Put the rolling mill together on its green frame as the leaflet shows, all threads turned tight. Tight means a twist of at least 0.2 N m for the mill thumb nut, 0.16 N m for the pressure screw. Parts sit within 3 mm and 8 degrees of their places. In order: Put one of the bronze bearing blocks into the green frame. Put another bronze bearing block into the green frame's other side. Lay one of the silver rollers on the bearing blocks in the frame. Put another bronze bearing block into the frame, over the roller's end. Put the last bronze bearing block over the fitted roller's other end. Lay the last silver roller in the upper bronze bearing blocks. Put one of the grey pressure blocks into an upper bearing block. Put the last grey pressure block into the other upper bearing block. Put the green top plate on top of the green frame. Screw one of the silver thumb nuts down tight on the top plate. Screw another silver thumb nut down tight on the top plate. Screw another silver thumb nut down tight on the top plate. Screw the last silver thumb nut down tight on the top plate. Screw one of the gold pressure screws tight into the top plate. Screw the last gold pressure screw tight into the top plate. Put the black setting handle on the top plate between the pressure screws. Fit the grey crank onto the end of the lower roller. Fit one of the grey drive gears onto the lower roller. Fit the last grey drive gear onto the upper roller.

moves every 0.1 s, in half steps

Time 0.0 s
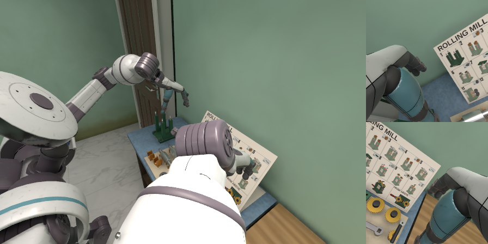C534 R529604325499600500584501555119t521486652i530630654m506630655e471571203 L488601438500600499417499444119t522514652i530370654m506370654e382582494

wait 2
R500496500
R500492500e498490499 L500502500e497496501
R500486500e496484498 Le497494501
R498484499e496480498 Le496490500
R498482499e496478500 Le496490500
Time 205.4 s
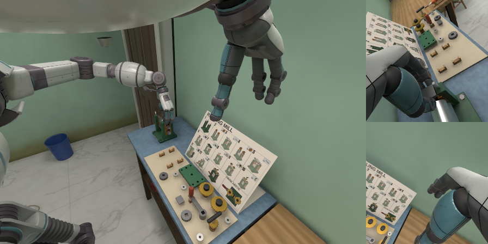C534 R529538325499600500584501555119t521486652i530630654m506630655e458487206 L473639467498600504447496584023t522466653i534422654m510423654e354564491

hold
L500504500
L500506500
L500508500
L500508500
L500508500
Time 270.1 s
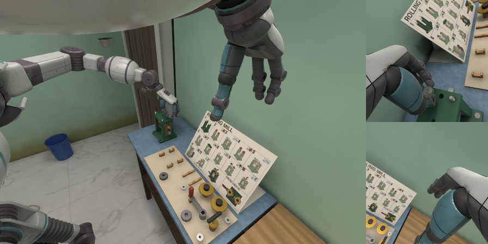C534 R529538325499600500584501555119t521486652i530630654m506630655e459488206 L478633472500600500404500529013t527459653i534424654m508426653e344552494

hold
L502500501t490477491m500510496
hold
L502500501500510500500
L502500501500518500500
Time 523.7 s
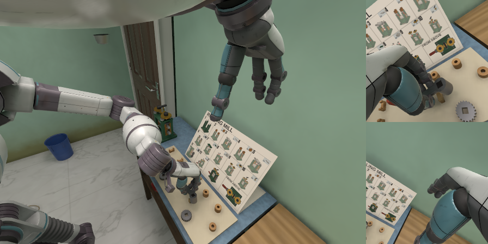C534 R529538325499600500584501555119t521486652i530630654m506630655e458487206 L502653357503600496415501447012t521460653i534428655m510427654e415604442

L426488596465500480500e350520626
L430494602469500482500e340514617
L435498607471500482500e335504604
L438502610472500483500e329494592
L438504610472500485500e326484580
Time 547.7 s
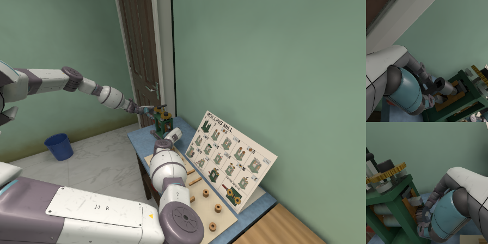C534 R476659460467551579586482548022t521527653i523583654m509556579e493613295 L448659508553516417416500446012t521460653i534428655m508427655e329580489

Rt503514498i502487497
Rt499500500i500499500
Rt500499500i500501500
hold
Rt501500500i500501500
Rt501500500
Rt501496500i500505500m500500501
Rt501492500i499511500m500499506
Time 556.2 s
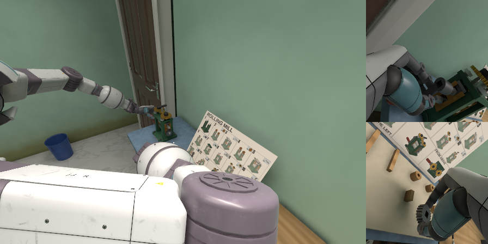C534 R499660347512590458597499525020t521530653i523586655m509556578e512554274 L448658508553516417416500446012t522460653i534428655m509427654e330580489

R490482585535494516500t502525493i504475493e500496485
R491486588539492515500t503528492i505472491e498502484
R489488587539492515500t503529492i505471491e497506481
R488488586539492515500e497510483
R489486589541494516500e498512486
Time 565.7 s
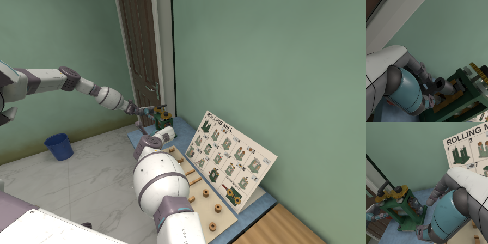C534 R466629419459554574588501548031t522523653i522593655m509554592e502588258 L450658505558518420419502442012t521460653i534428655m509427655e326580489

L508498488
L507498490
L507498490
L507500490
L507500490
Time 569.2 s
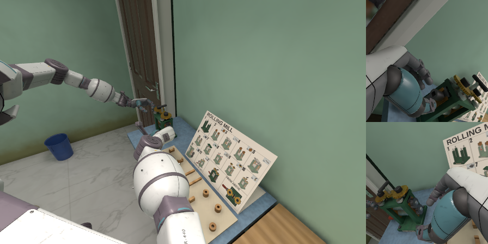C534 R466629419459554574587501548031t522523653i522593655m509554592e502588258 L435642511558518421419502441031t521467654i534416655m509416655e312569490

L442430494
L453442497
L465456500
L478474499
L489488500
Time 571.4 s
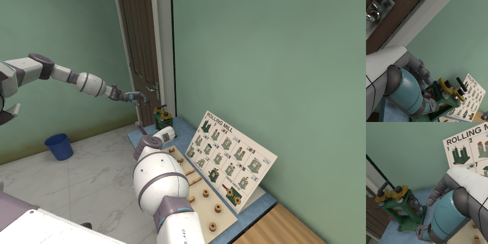C534 R466629419459554574588501548031t522523653i522593655m509554592e502588258 L425631510558518420419502442031t521467654i534416655m509416655e297561487

done
